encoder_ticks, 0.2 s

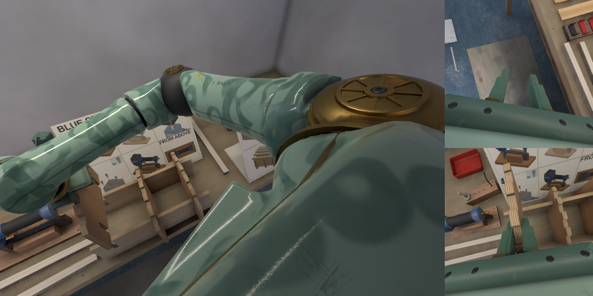R joints 73 14 -90 95 82 -119 -33, 492 -58 274, 46 -23 -86, -44 -90 0, 12. L joints 36 77 -79 126 37 -82 -48, 343 413 180, 47 33 -82, 58 -81 0, 33. Torso joints 509. Base. Head -54 52. Camera 67 -60 726, 36 -51 -78, -81 -58 0
2877,2210,1024,3126,2982,696,1669,12,2452,2923,1145,3477,2470,1111,1501,33,509,0,0,2048,1428,2636

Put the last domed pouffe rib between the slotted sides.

2864,2188,1020,3102,2958,714,1660,0,2452,2923,1145,3477,2469,1112,1501,33,509,0,0,2048,1428,2636
